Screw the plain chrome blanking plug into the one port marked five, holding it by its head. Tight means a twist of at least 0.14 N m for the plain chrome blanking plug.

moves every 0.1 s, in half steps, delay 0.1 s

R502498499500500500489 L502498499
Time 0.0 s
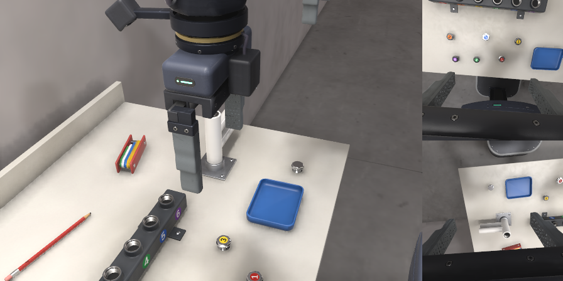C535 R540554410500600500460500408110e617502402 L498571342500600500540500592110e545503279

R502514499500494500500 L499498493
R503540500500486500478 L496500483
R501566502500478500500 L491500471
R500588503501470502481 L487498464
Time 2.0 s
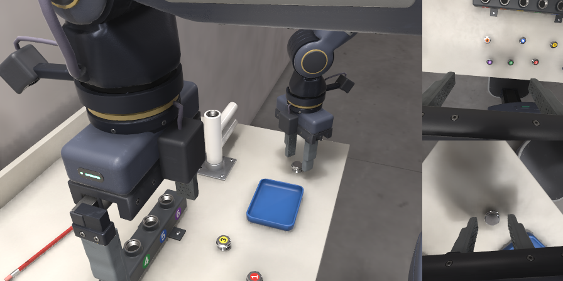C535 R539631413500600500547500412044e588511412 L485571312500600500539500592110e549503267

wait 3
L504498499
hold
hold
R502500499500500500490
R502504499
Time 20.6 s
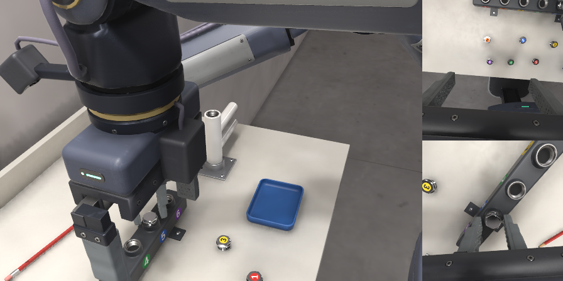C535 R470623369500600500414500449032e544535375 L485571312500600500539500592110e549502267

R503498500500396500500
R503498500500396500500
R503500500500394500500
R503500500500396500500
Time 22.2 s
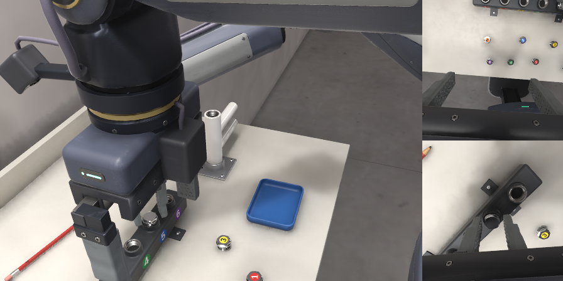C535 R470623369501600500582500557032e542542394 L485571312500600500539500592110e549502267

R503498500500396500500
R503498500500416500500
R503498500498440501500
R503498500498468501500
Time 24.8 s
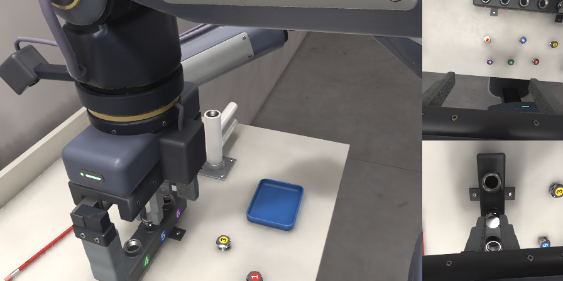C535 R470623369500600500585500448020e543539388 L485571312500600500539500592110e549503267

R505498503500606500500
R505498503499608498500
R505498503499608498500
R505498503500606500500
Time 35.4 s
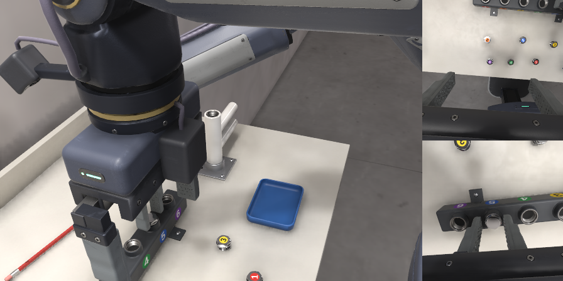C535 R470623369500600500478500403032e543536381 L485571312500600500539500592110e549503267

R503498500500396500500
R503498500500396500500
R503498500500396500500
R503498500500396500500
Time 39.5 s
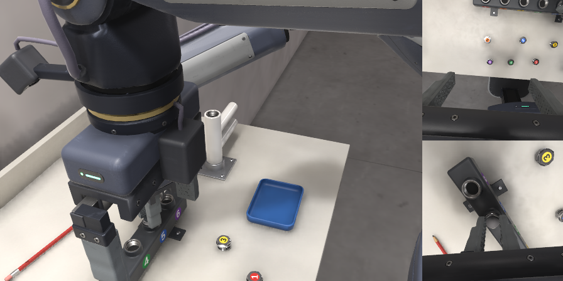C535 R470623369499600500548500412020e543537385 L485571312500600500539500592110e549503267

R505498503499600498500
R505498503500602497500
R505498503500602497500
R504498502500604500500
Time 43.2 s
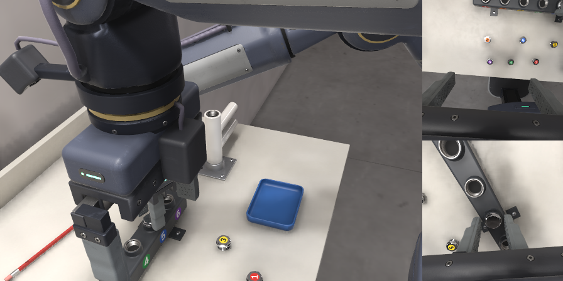C535 R470624369500600501430500572041e543536366 L485571312500600500539500592110e549503267

R504470502500500500522
R506450500
R511432501
R517424501
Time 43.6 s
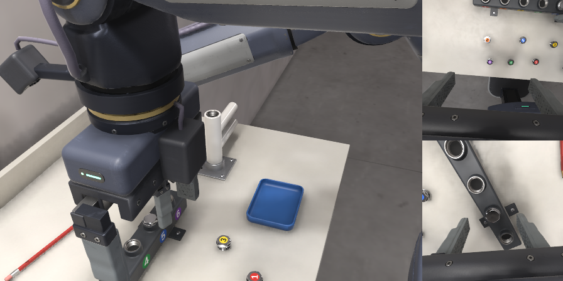C535 R471616369500600501430500572070e546532366 L485571312500600500539500592110e549503267

R523422502
R524436503
R521454503
R514472501
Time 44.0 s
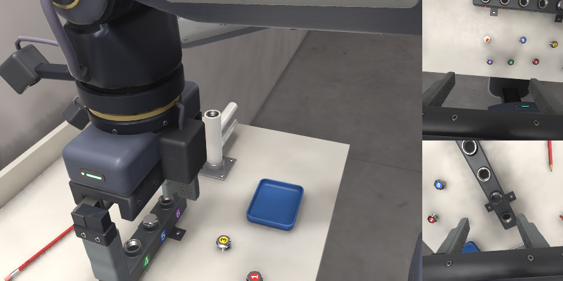C535 R475601370500600501430500572070e552525367 L486570312500600500539500592110e549503267

hold
hold
hold
hold
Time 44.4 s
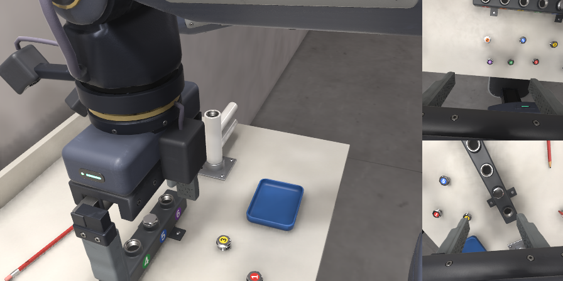C535 R476599370501600501430500572070e553524367 L485571312500600500539500592110e549503267

hold
hold
hold
hold
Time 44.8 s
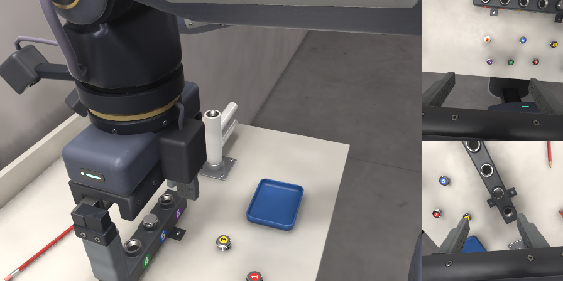C535 R476599370501600501430500572070e553524367 L485571312500600500539500592110e549503267

hold
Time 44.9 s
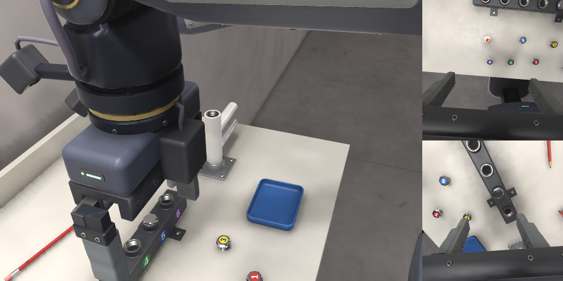C535 R476599370501600501430500572070e553524367 L485571312500600500539500592110e549503267

hold
hold
hold
hold
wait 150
done
